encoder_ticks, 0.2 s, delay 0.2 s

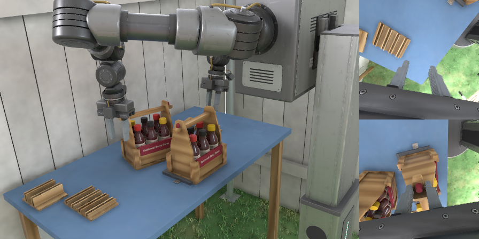R joints 84 28 -104 118 -63 -12 87, 422 -111 239, 0 25 -97, -100 0 0, 26. L joints 105 50 -124 116 -66 0 80, 449 360 281, -1 0 -100, -95 -30 1, 42. Torso joints 925. Base. Camera -391 1002 741, 62 -69 -37, -76 -65 -5
3006,2366,870,3394,1332,1915,3035,26,3242,2621,641,3366,1294,2042,2958,42,925,0,0,2048

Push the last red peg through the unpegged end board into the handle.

3043,2373,890,3424,1308,1948,3070,26,3242,2622,641,3367,1294,2042,2958,42,925,0,0,2048
